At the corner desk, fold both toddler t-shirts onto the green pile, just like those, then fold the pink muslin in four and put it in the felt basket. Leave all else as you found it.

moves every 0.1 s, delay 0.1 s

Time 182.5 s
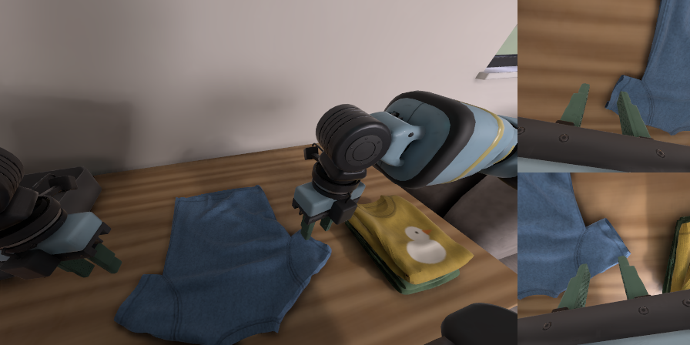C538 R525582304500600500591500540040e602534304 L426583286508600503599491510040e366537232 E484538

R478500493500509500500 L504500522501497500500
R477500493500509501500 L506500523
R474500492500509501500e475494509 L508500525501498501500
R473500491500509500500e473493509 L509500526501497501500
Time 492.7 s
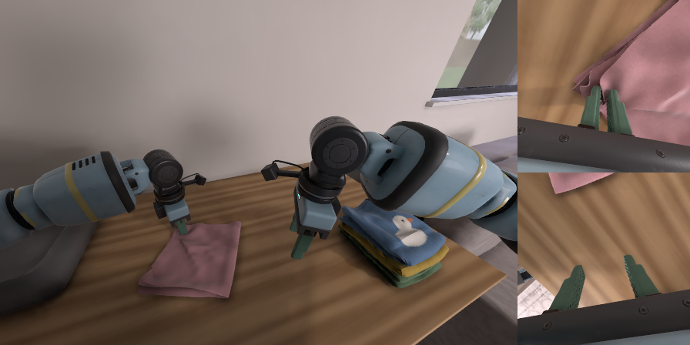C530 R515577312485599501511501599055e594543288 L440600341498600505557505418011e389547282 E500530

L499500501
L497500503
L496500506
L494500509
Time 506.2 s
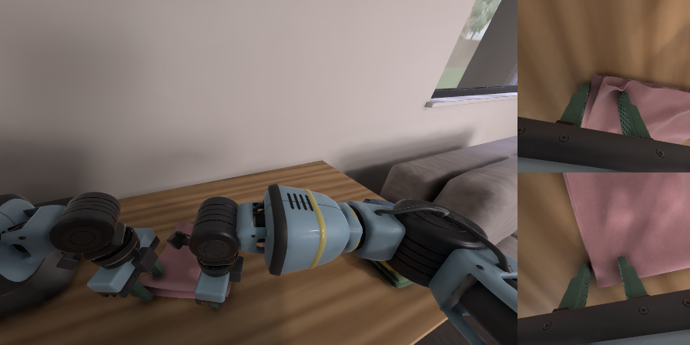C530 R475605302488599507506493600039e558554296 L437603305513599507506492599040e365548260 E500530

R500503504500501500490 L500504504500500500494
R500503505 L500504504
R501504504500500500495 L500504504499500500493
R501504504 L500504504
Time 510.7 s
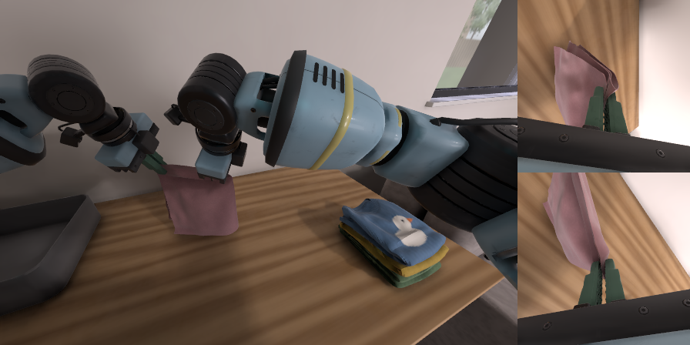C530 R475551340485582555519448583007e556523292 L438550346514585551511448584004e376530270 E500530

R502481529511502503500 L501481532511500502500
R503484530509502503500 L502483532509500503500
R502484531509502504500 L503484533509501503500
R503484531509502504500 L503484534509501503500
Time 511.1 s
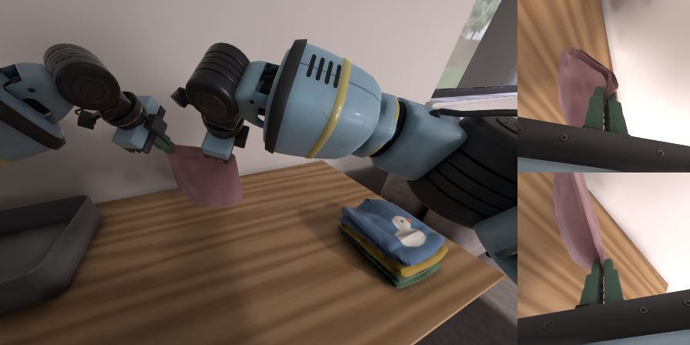C530 R476544353485573567523437574004e555522292 L439542360513577563513436576004e381528274 E500530

R503485531509502504500 L503486535509501503500e518493511
R504487532510502504500e497500500 L504486536509501503500
R505489533510502504500e498501500 L505487536509501503500
R505489534509502504500e495502500 L505489536510501503500
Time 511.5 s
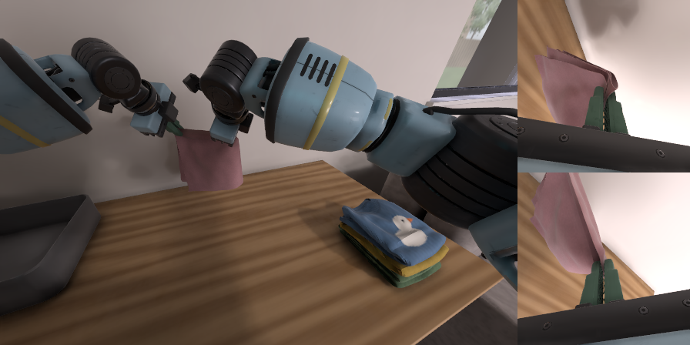C530 R477537367483562577529429564004e554522292 L441535375511569572517427567004e390525279 E500530

R505491534509502504500 L505492537509501503500
R505493532509502504500 L505493535509501502500
R504497520 L504496522506500501500
hold
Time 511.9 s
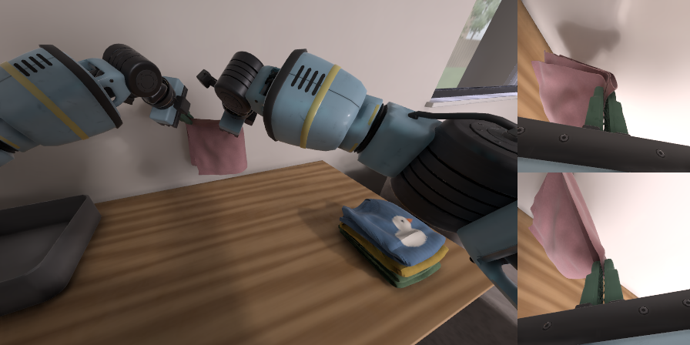C530 R479533382482550585536423553004e550524292 L443531392510558581521420556004e401525286 E500530

R500499500501500500500
hold
R500500500
hold
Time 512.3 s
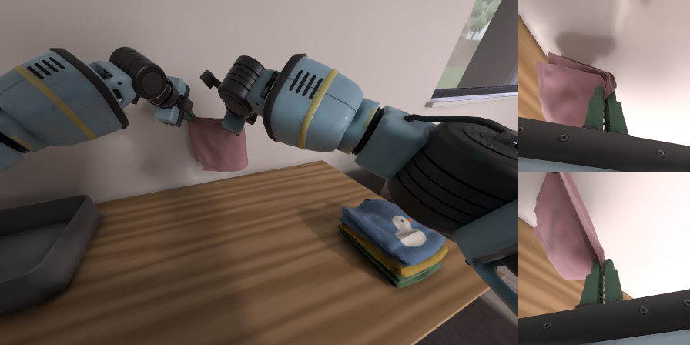C530 R480532383482549585536422552004e550524292 L443531393510558581521419555004e401525286 E500530

hold
L499500500
hold
hold
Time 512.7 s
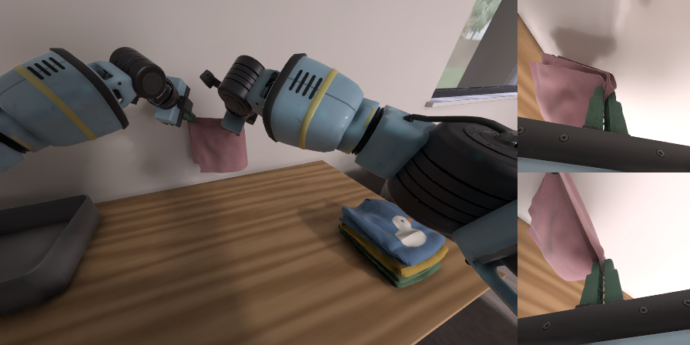C530 R479532383482549585536422552004e550524292 L443531393510558581521419555004e401525286 E500530

hold
hold
hold
hold
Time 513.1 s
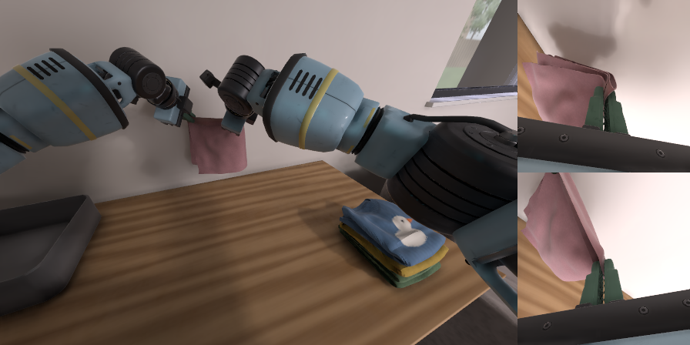C530 R479532383482549585536422552004e550524292 L443531393510558581521419555004e401525286 E500530

hold
hold
hold
hold
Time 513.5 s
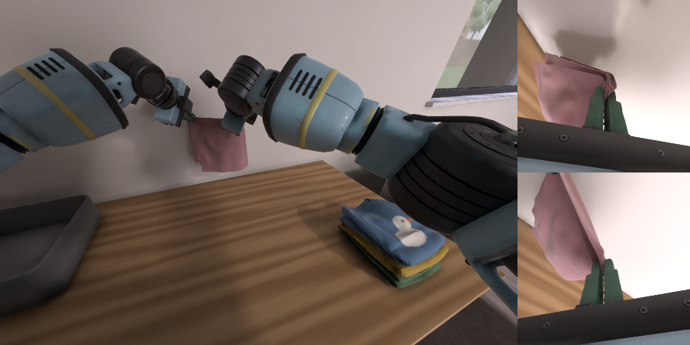C530 R479532383482549585536422552004e550524292 L443531393510558581521419555004e401525286 E500530

B500500501
B500500508
B501501521
B501502534
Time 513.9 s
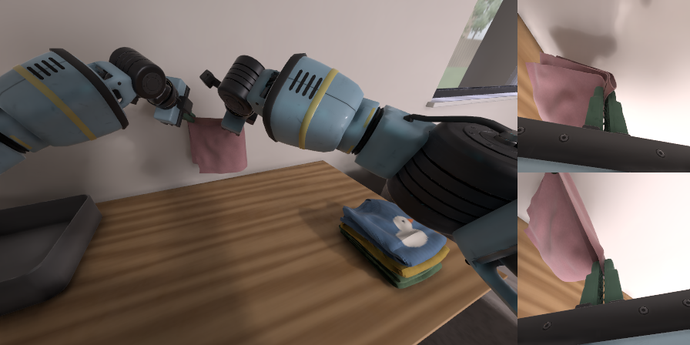C530 R479532383481549585536423552004e550524292 L443531393510558581521419555004e401525286 E500530

B501503546
B501504556
B501505564
B501505570
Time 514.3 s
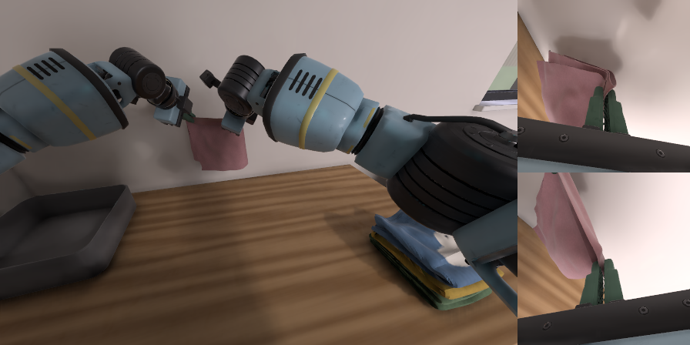C530 R479532383481549585536423552004e550524292 L443531393509558581521419555004e401525286 E500530

B502505575
B502505576
B502506575
B501506573
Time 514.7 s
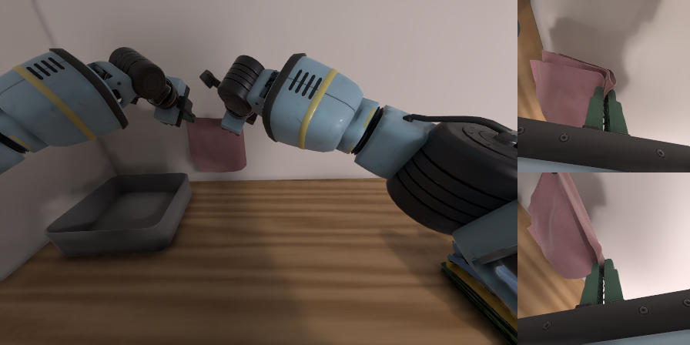C530 R479532383482549585536423552004e550524292 L443531393510558581521419555004e401525286 E500530

B501505568
B501504560
B501503550
B501503539
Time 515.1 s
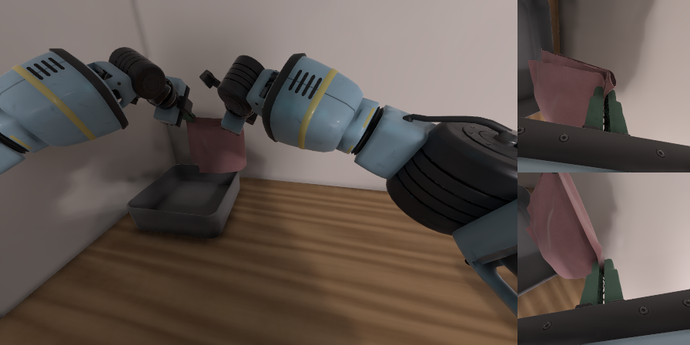C530 R479532383482549585536422552004e550524292 L443531393510558581521419555004e401525286 E500530

B501502528
B500501515
hold
hold
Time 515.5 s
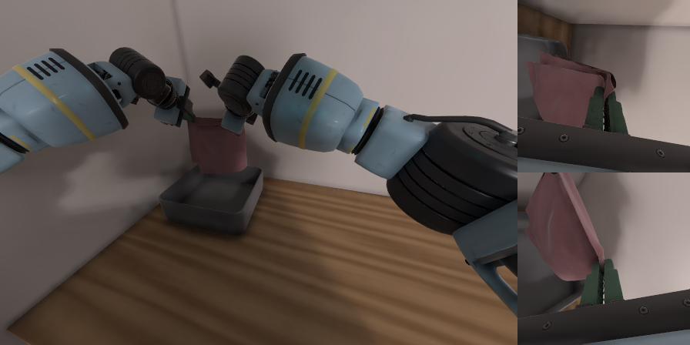C530 R480532383482549585536422552004e550524292 L443531393510558581521419555004e401525286 E500530

hold
hold
hold
hold
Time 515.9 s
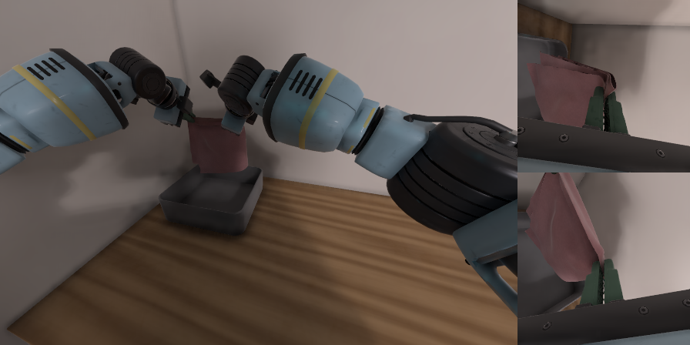C530 R479532383482549585536422552004e550524292 L443531393510558581521419555004e401525286 E500530

hold
L500500500
hold
hold
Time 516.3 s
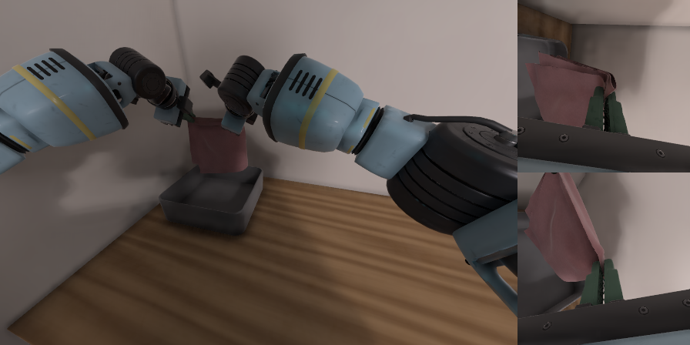C530 R479532383482549585536422552004e550524292 L443531393510558581521419555004e401525286 E500530

hold
hold
hold
hold
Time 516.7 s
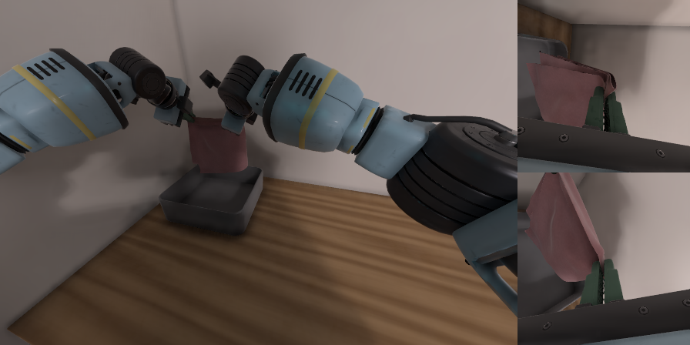C530 R479532383482549585536422552004e550524292 L443531393510558581521419555004e401525286 E500530

hold
hold
R502512509499500500500 L501512508499500500500
R503524517498499501500 L503524516498499501500
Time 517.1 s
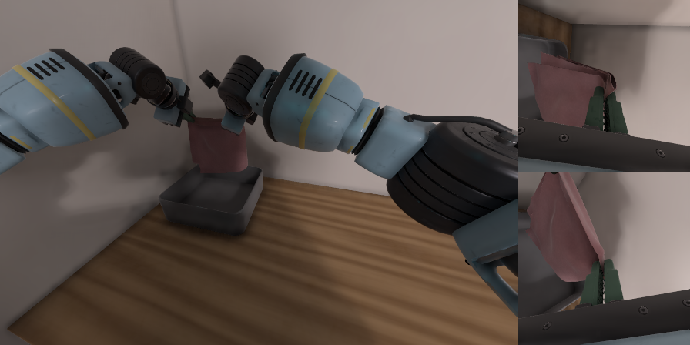C530 R479532383482549585536422552004e550524292 L443531393510558581521419555004e401525286 E500530

R504530520498499501500 L504530520497499501500
R504527518498499501500 L504527518498499501500
R503525514498499501500 L503524513498499501500
R502523511498499500500 L502522511498499501500
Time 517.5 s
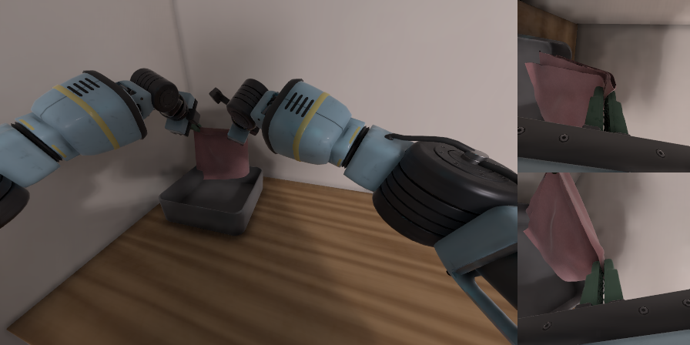C530 R481543391480551584536425555004e547531293 L445542400508561579521421558004e408530289 E500530

R501521508498499500500 L502522508498499501500
R501520505497499501500 L501520505498499501500
R500517502497499501500 L500517502497500501500
R500516500497499501500 L500515500496500501500
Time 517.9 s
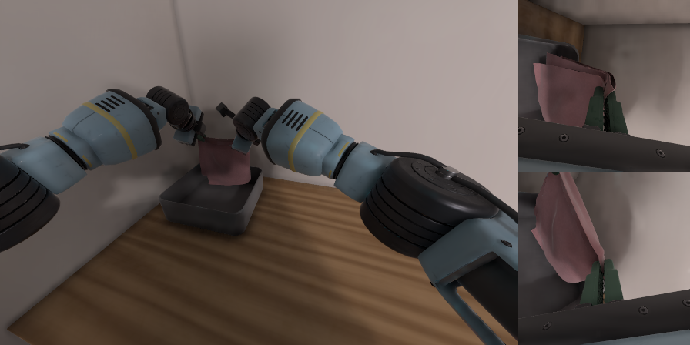C530 R482554395478555581536427559004e545537294 L446552404506564577522424561004e414535292 E500530

R500514499496499501500 L500515499496500501500
R500514499496499501500 L500514499496499501500
R499514499496499500500 L499513499496499501500e505500500
R499514498496499500500 L499513499496500501500
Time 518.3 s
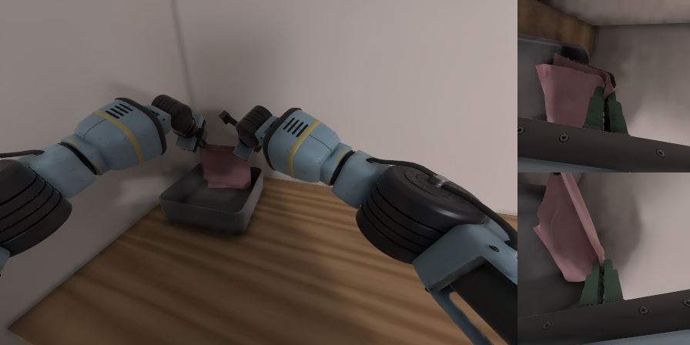C530 R481560394476558578536431562004e545539294 L446558404505568573523428565004e416536293 E500530

R499513495494499501500 L498513496494500501500
R498515492492498501500 L498515491492499502500
R496514487492498500500 L496515486492499502500
R494515482492498500500 L494516482492499502500
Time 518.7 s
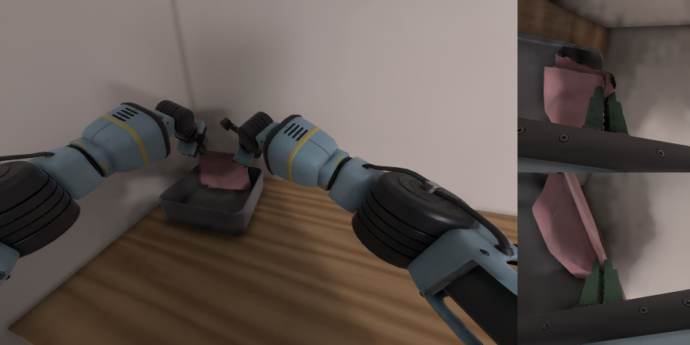C530 R481566393474564572535437569004e544541294 L445564402504574567524434571004e418537293 E500530

R494515480492499500500e508501502 L493516481492499502500
R495515481492499500500 L495515482492499502500
R498509489495499500500 L497510488
R499503496 L499503496498500500500
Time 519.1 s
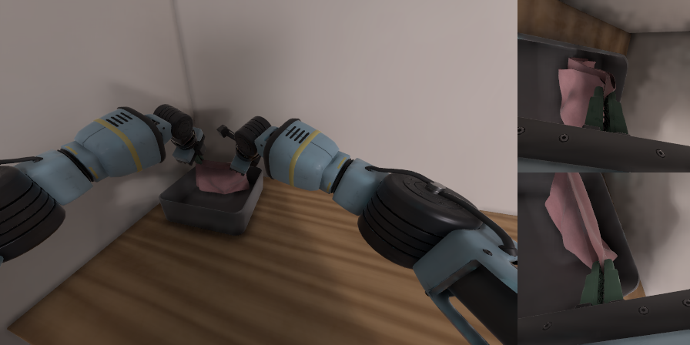C530 R478572384473573563534446577004e547542295 L443571393500582558525444579004e411538292 E500530

R500500499499500500500
R500500500
hold
hold
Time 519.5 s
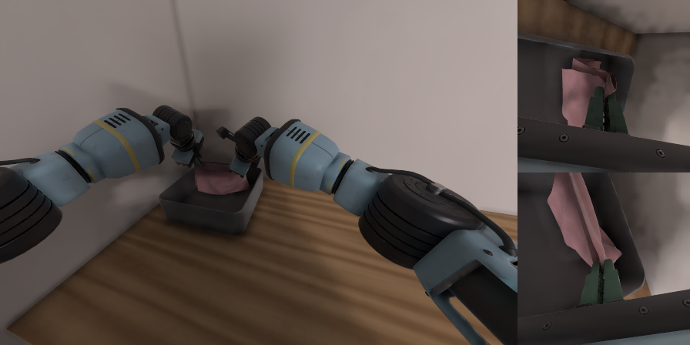C530 R478573383473573562534447578004e547542295 L442571393501582557525445580004e412538292 E500530

hold
R497507490496499500500 L497507490496500501500e492499496
R494513480493499500500 L494513480493500501500e486499497
R493516477491499499500 L493516477491499501500
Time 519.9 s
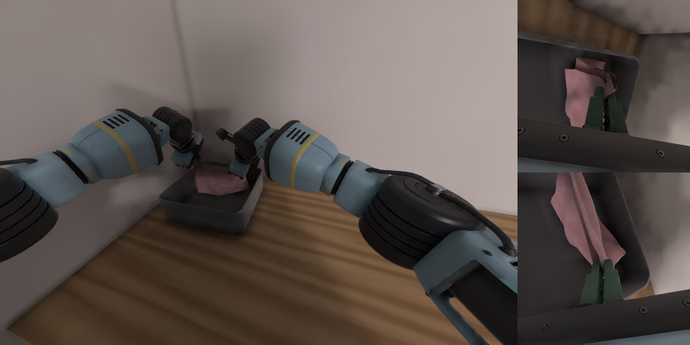C530 R477575381473576559533449580004e547542295 L442573390500584554525448581004e410538291 E500530

R494517478490499499500 L494517478491499501500
R494517481490498500500 L494517481491500501500
R495516483491498499500 L494516482491500500500
R495516484492499499500 L496516484492500500500
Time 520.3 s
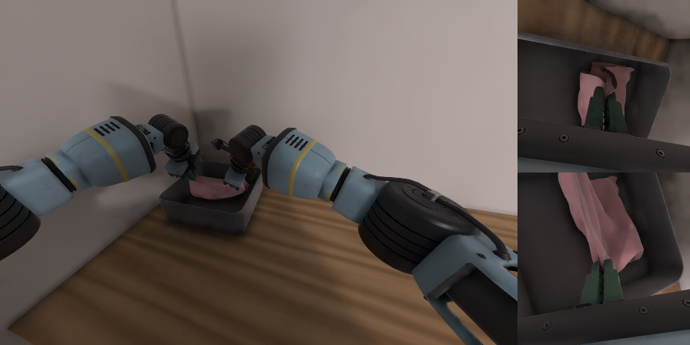C530 R475582372472583548531461586004e548545295 L439580381499590543526459587004e405540290 E500530

R495516484493500499500 L496517485492500501500
R496516486493499499500 L496517486493499501500
R496517487493499499500 L496516487493499500500
R496517488493499499500 L496516488493500500500
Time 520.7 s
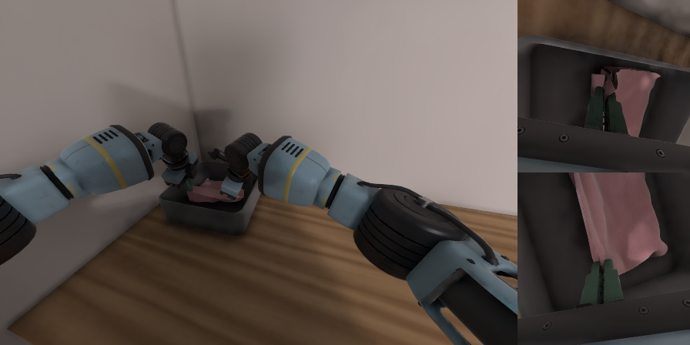C530 R473589365473588539530469590004e546548295 L437587375498594533525468591004e402543289 E500530

R497515490494499499500 L497516490494500501500
R499509495496500499500 L498510494496500501500
L500503498
hold
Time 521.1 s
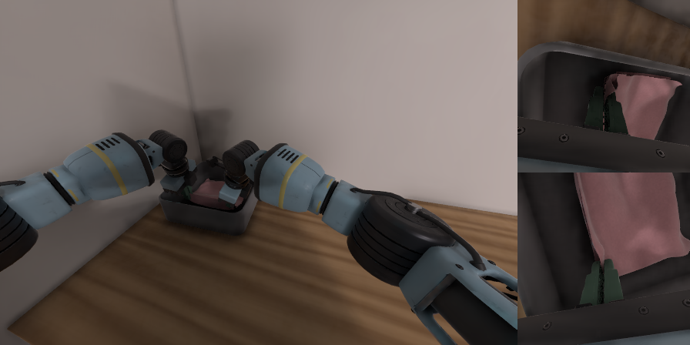C530 R472594362475591532529476593004e544550294 L436593371497596526526475593004e402545289 E500530

hold
hold
R499503496498499499500 L499503497498500500500
R498505492496499499500 L498505493496500500500e500498501
R498506493494500499500 L497505493495500500500
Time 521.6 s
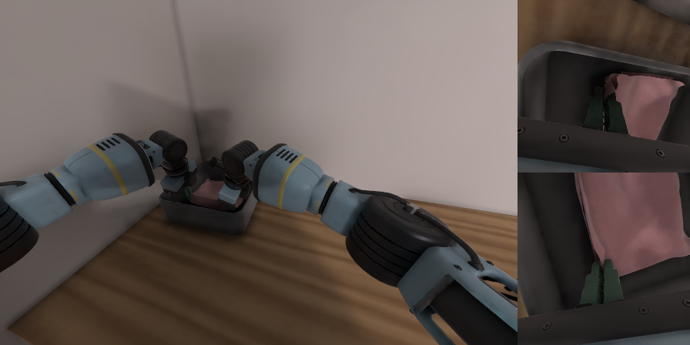C530 R472595361475592530528477593004e544550294 L436593370497597524526477594004e402545289 E500530

R498504495495500498510 L498504495495500500510
R499503497497500499507 L499503497497500501507
R499502498498500500508 L500502498498499501510
R501501499498500500500 L500501498
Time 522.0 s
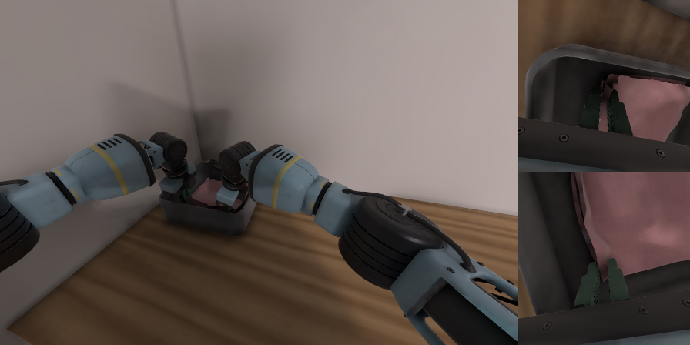C530 R471596359477594524528482594012e541550293 L435595368496598519526483595011e403545289 E500530

R499501498 L500501498499500500500
R499501497498499500500 L498501497498500501500
R499502495497499500500 L498502495497500501500
R498502493496500501500 L498502493496500501500
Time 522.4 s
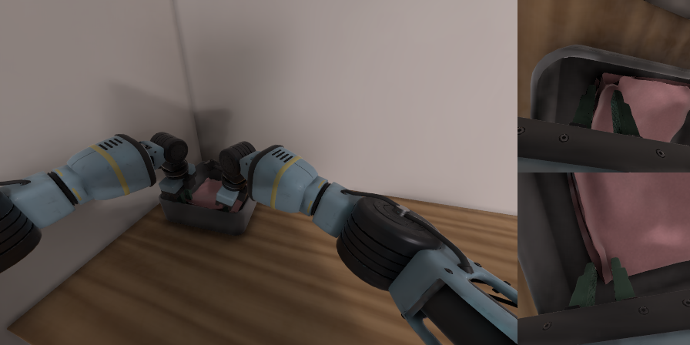C530 R471597357476595521527486595022e540551293 L435595367495599516526486596023e403545289 E500530

R497503491496500501500 L497502491496500501500
R497502492496499500500 L498502492496500501500
R499500494496499500500 L498501494496500501500
R499495497 L500496497
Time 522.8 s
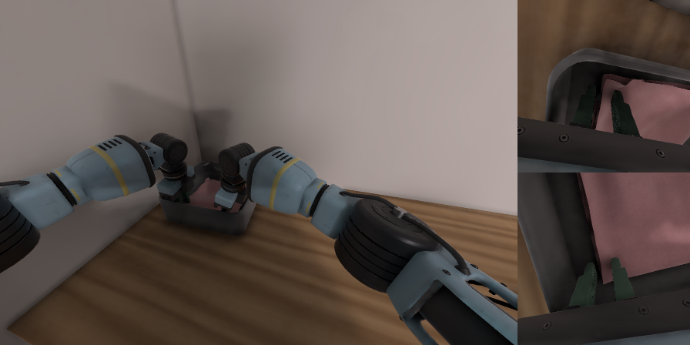C530 R470598354476596515526491596022e539551293 L434596364494599510526491596023e402545289 E500530

R500490499500500501503 L500489500500500501503
R500482500e502488501 L500481500
R500476500501500500500 L500476500501499500500
R500473500501500500500 L500473501501499500500
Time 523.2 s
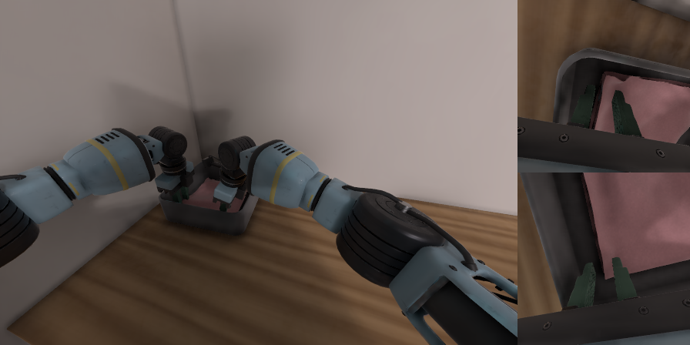C530 R470592354475596515526492596025e539549293 L434590363493599510526492596026e403543289 E500530

R500473500501500501508 L500473501501500501507
R501473502502500500500 L501474501502500501500
R502474502503501499506 L502474502504500500506e499484498
R503474503504501499500 L503474504504500499500
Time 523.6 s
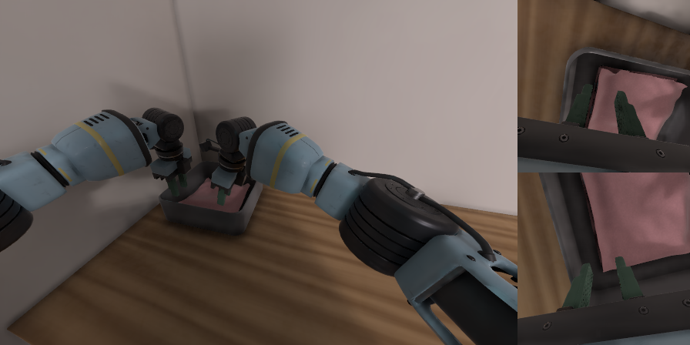C530 R470581355475595517526489596038e539543293 L434579364492599513525490596038e404538289 E500530

R504474504504501499506 L504473505504500499507
R505473506504500499500 L506473506504501500500
R505474506503500499500 L506474505504501500500
R504483503 L503483503
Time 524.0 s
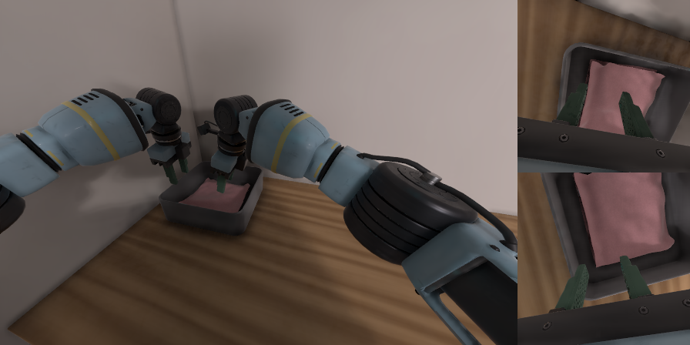C530 R472569357476594523527483595045e540537293 L436567366493598519526483595046e405532289 E500530

R501494501501500500500
L500500501
hold
R501500499500500500514 L501499500500500500513
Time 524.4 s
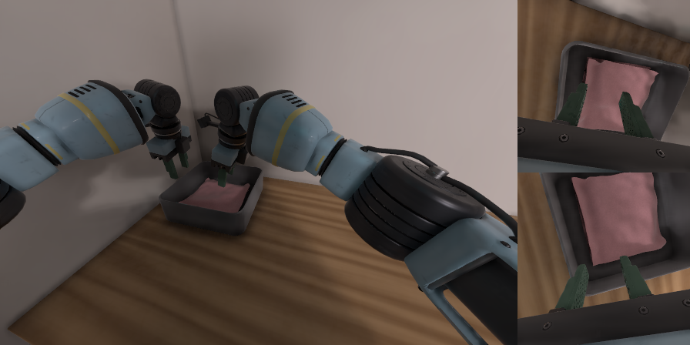C530 R473566357477594524527482595045e539534292 L437565366493598520526482595046e406530289 E500530

R506496494 L503496497
R511492488500500500522e523495505 L507492495500500500519
R514490486e527495504 L509489493
R515489485500500500515 L509489492500500500514
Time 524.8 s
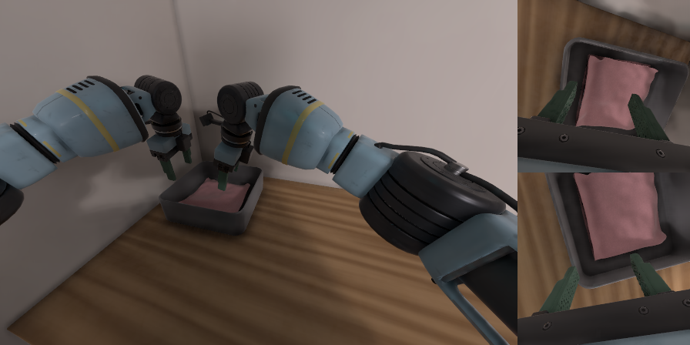C530 R476563353477594525527482595072e547533294 L439562365493598520526482595073e407528289 E500530

R514489485 L508490493
R514490486500500500514 L509491494500500500514
R513490486 L509490494
R513490486 L508491493
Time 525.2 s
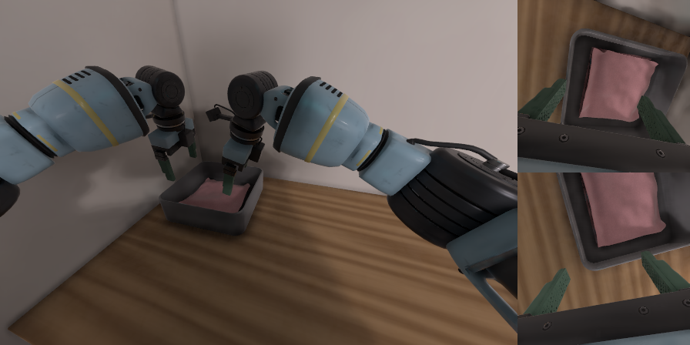C530 R482560348476594525527482594100e555533294 L442558362493598520526482595100e407527288 E500530

R508494491 L505494495
hold
hold
hold
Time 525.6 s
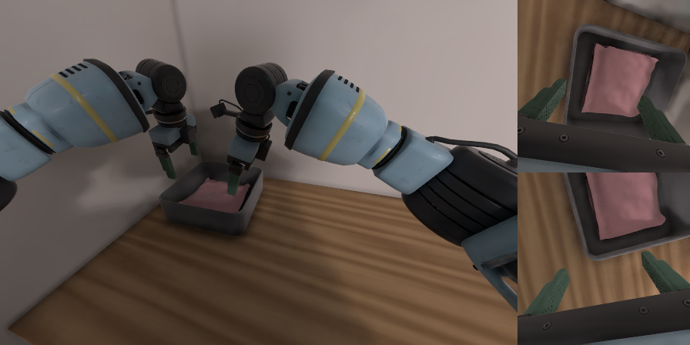C530 R485558344476594525527482594100e560532294 L444556360493598520526482595100e407526288 E500530

B499500499
B493497494
B482491484
R501499498500500500500 B469485473
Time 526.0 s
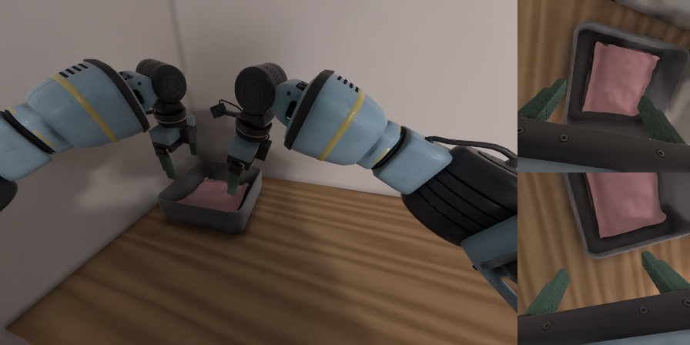C530 R485558344477594524527482595100e561532293 L444556360494598520526483595100e408526287 E500530

R503497497 B458480464
B450477457
B446475453
B446475452
